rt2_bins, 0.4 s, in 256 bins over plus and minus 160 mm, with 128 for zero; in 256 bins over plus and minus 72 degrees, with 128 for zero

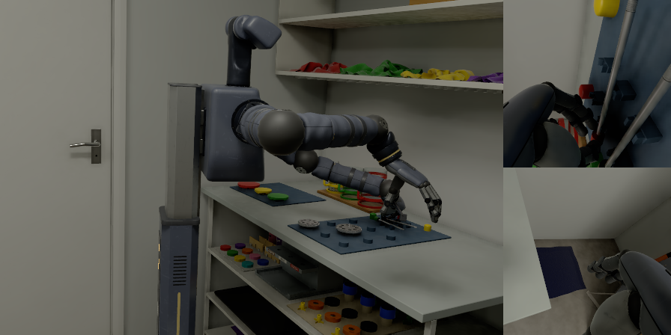R 399 -440 240, 0 0 -100, 87 -50 0, 96, tips 15 -12 123, 21 106 124, 4 106 125, -13 107 122, -28 104 102. L 700 228 34, -13 69 -71, -96 -26 -9, 11, tips 15 -36 122, 23 -62 124, 6 -62 123, -10 -41 65, -22 -39 58. Base. Camera -263 -1557 565, 23 96 -19, 97 -22 5

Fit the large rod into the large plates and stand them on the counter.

0 128 128 128 128 128 128 0 128 128 128 128 128 128 128 128 128 128 128 128 128 128 128 128 128 124 128 128 128 189 128 129 129 128 127 129 128 128 128 128 128 128 128 128 128 128 128 128
